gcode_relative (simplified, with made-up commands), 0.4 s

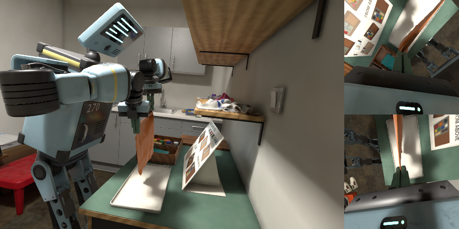R 354 -147 1071, 2 35 -94, 99 13 7, 2. L 350 50 1139, 17 -7 -98, -90 -41 -13, 2. Base. Camera 613 -847 1259, -17 97 -15, 98 18 9

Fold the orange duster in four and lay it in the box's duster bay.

T1 G91 G1 X-12.4 Y-16.2 Z15.2 A-10.9 B-5.8 C-2.9 S0.0
T2 G91 G1 X-15.5 Y-3.1 Z-30.5 A1.5 B-0.1 C-2.6 S5.5
